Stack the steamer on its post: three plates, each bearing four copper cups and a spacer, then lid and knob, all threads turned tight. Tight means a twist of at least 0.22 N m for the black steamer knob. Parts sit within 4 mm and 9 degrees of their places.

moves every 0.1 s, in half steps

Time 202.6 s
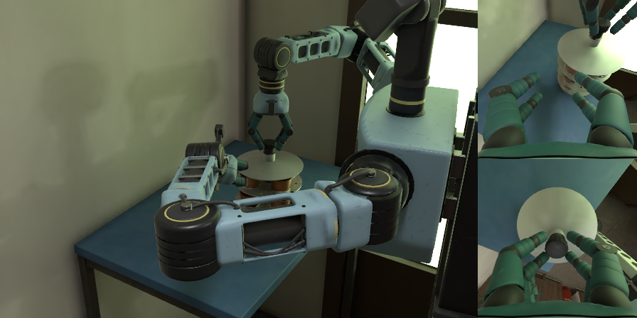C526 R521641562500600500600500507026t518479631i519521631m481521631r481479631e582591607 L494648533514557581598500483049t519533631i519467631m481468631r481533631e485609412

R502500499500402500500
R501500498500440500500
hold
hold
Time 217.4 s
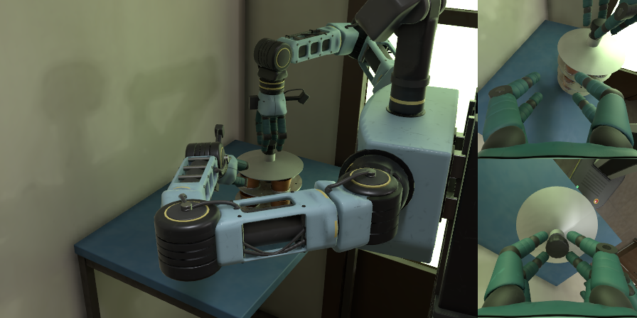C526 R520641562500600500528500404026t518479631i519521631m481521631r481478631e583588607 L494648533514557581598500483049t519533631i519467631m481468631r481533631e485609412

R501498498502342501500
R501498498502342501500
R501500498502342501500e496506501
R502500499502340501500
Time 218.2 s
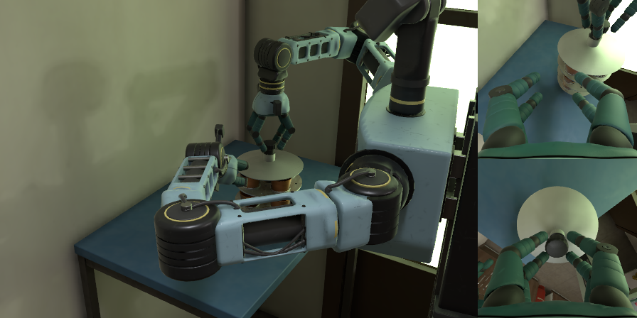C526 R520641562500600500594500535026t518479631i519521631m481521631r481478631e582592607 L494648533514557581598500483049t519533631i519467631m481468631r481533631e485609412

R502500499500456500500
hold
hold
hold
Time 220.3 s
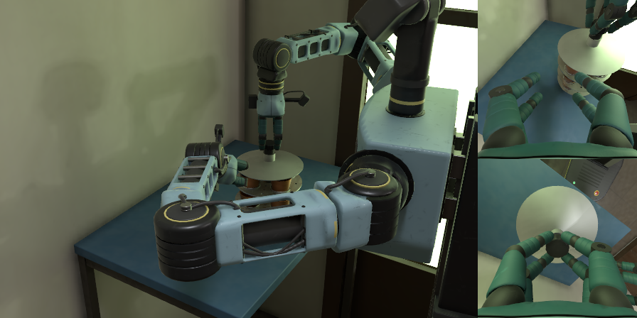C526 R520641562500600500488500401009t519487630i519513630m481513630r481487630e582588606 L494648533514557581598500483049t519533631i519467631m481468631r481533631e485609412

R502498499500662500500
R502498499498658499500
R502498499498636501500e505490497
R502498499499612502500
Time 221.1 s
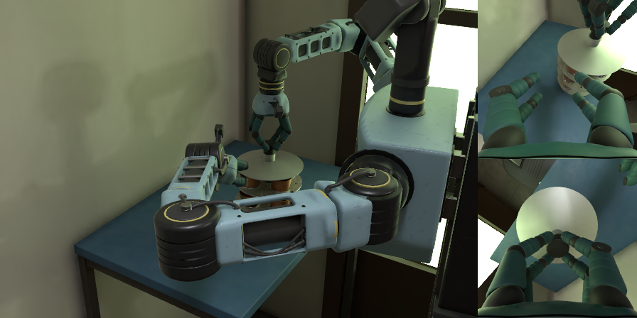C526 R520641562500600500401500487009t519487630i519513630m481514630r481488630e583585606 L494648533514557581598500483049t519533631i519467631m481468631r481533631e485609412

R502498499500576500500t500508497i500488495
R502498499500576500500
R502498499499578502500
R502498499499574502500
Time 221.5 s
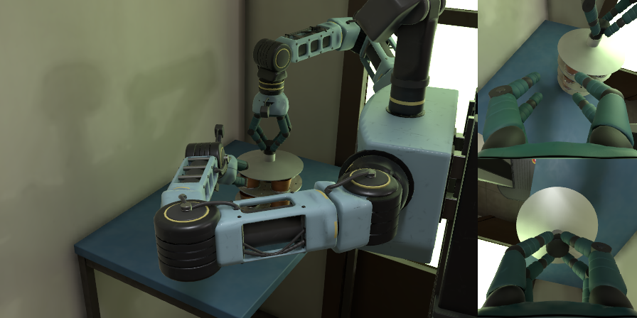C526 R520641562500600500404500527009t519487630i519512629m481514630r481488630e583584605 L494648533514557581598500483049t519533631i519467631m481468631r481533631e485610412

R502498499500562500500
R502498499500548500500e499490498
R502498499500536500500
R502498499500530500500
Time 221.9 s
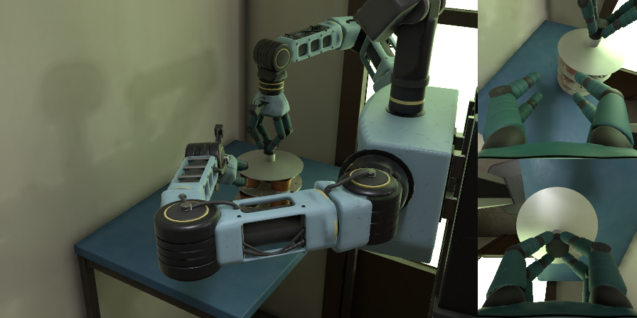C526 R520641562500600500415500553008t519487630i519512629m481514630r481488630e583583605 L494648533514557581598500483049t519533631i519467631m481468631r481533631e485609412

R502498499500528500500
R502498499500528500500
R502498499500494500500
Rt499509497r500513495
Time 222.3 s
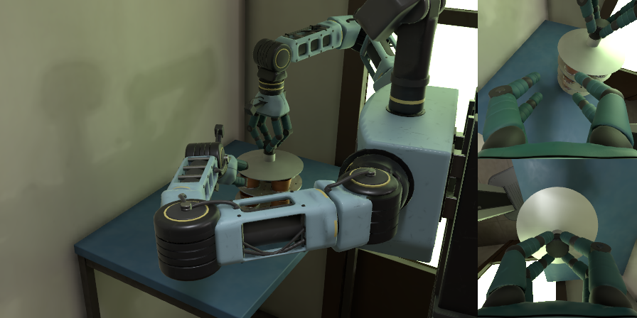C526 R520641562500600500422500562008t519488630i519512629m481513630r481489630e583582605 L494648533514557581598500483049t519533631i519467631m481468631r481533631e485609412

hold
hold
hold
R502500499500510500500
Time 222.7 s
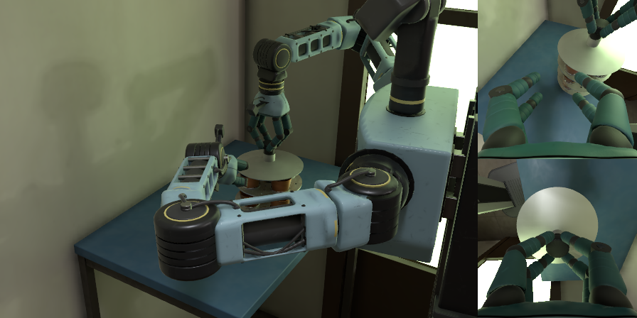C526 R520641562500600500418500557008t519488630i519512630m481513630r481488630e583583605 L494648533514557581598500483049t519533631i519467631m481468631r481533631e485609412

R502500499500516500500
R502500499500516500500
hold
Ri500487495m500485494r500513494
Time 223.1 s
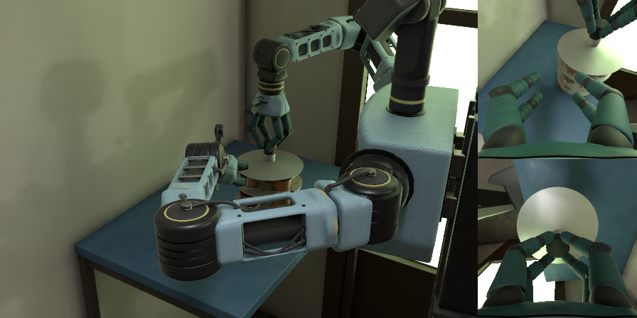C526 R520641562500600500421500562008t519488630i519512630m481514630r481489630e583583605 L494648533514557581598500483049t519533631i519467631m481468631r481533631e485609412

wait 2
Rt500506497i500490496m500488495r500510495
Rt500496500i500502499m500500499r500498499
R502502499t500484501i500515501m500514501r500484501
Rt499480501i500520501m500518501r500479501
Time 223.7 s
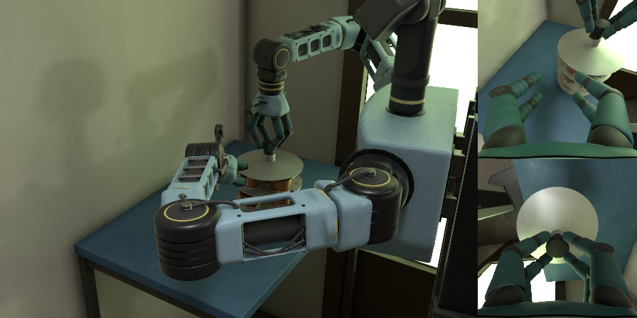C526 R520642562500600500422500562025t519478631i519519630m481520631r481481630e583583605 L494648533514557581598500483049t519533631i519467631m481468631r481533631e485609412

Rt499483500i500520501m500518500r500479501
R501494498t500492500i500511501m500510500r500489501
R501468498t500498500i500504500m500504500r500496500
R495440503
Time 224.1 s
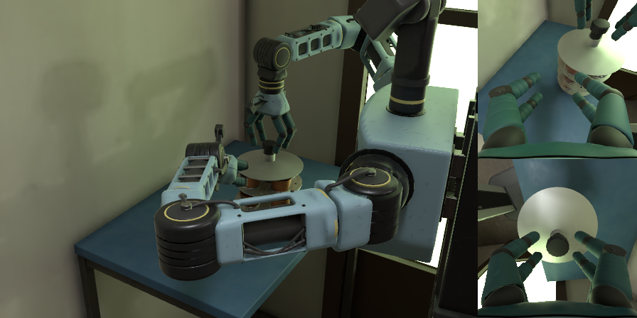C526 R520640562500600500422500563050t519467631i519533631m481533631r481467631e583583605 L494648533514557581598500483049t519533631i519467631m481468631r481533631e485609412

R468430515r500501500e486472485
R436436531e463468478
R406452542
R390468552
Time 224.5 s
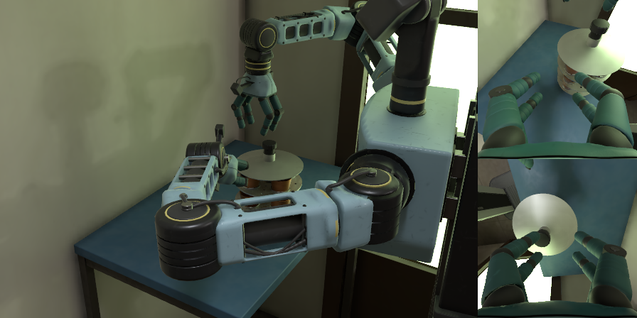C526 R510630566501600500422501563050t519467631i519533631m481533631r481468631e579578602 L494648533514557581598500483049t519533631i519467631m481468631r481533631e485609412

R383476554
R385480555501500502500
R400484547e427494465
R422488537
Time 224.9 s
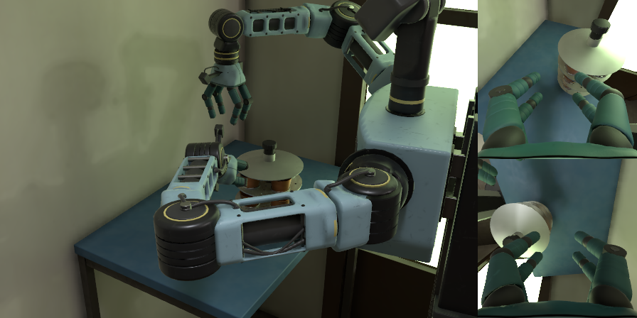C526 R493627574501600499422501563050t519467631i519533631m481533631r481468631e567577597 L493648533514557581598500483049t519533631i519467631m481468631r481533631e485609412

R449492524
hold
hold
hold
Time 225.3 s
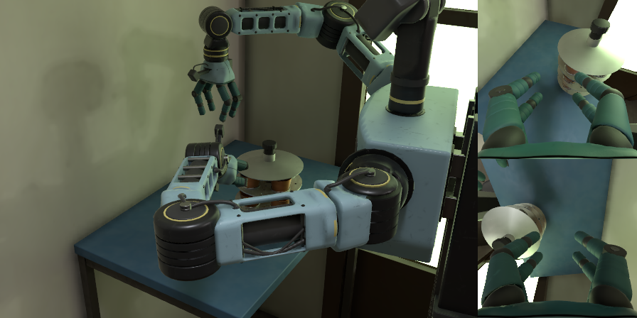C526 R488626577500600500422500563050t519467631i519533631m481533631r481468631e562577595 L494648533514557581598500483049t519533631i519467631m481468631r481533631e485609412

hold
hold
hold
hold
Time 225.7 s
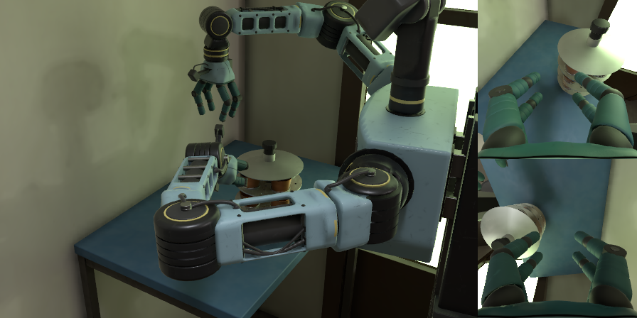C526 R488627577500600500422500563050t519467631i519533631m481533631r481468631e562577595 L494648533514557581598500483049t519533631i519467631m481468631r481533631e485609412

hold
hold
hold
hold
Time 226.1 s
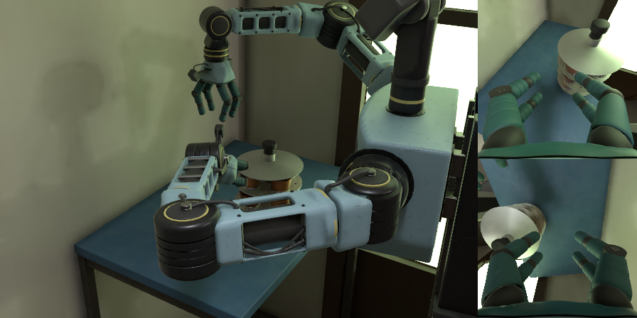C526 R488627577500600500422500563050t519467631i519533631m481533631r481468631e562577595 L494648533514557581598500483049t519533631i519467631m481468631r481533631e485609412

done
